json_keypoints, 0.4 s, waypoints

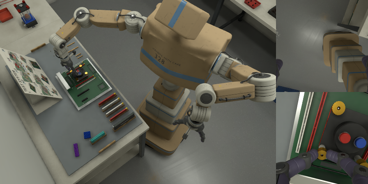R 317 -616 82, 0 -1 -100, 8 100 0, 10, tips 0 -14 145, 0 13 145. L 369 254 360, 0 0 -100, 0 -100 0, 126, tips 0 75 146, 0 -74 147. Base. Camera 776 244 1388, -39 -26 -88, -55 83 0
{"right": {"points": [316.8, -615.8, 201.8, 316.2, -631.4, 81.8, 318.5, -601.4, 81.7], "thumb": [0.0, -13.5, 145.0], "index": [0.0, 13.1, 145.4]}, "left": {"points": [369.2, 253.8, 480.3, 368.9, 180.9, 360.2, 369.1, 327.0, 360.4], "thumb": [0.0, 74.6, 146.0], "index": [0.0, -74.0, 146.6]}, "base": [0.0, 0.0, 0.000]}

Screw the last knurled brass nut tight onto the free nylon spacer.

{"right": {"points": [317.0, -615.7, 202.1, 311.9, -624.5, 82.1, 322.8, -607.7, 82.1], "thumb": [0.0, 11.5, 131.6], "index": [0.0, -22.2, 123.9]}, "left": {"points": [369.0, 253.9, 480.3, 368.8, 181.0, 360.2, 369.0, 327.1, 360.4]}, "base": [0.1, 0.0, 0.000]}
